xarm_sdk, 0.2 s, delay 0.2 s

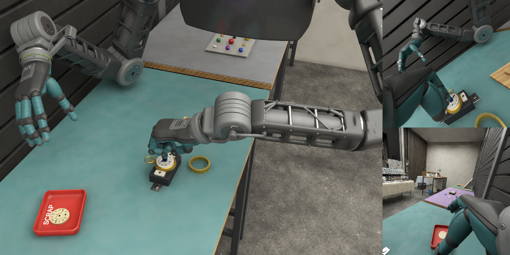R 468 -273 167, 19 50 -84, 95 10 28, 96, tips 15 -12 123, 21 106 124, 4 106 125, -13 107 122. L 371 -83 58, 0 -26 -97, 0 97 -26, 0, tips 21 -44 81, 17 -47 124, 6 -43 74, -10 -40 66. Base. Camera 956 187 660, -73 -26 -63, -33 94 0
right.set_servo_cartesian([467.8, -273.1, 166.5, 161.5, -27.3, 105.0])
right.set_gripper_position(850)
right.move_thumb(15.5, -11.9, 122.9)
right.move_index(21.1, 105.6, 124.2)
right.move_middle(3.9, 106.3, 125.3)
right.move_ring(-12.6, 106.7, 121.6)
left.set_servo_cartesian([371.0, -83.4, 57.9, -164.8, 0.1, 180.0])
left.set_gripper_position(0)
left.move_thumb(20.9, -44.1, 80.5)
left.move_index(17.4, -46.8, 124.2)
left.move_middle(6.1, -43.4, 74.4)
left.move_ring(-9.8, -40.3, 66.4)
base.move(0.0, 0.0, 0.0)

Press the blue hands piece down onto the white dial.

right.set_servo_cartesian([467.4, -273.1, 166.3, 161.5, -27.3, 104.9])
right.move_thumb(15.5, -12.0, 122.9)
left.set_servo_cartesian([370.2, -82.4, 34.4, -165.2, 0.0, 180.0])
left.move_thumb(20.6, -44.3, 80.0)
left.move_index(16.8, -48.8, 124.5)
left.move_middle(6.0, -43.2, 74.4)
left.move_ring(-9.9, -40.3, 65.6)
base.move(0.1, 0.0, 0.0)
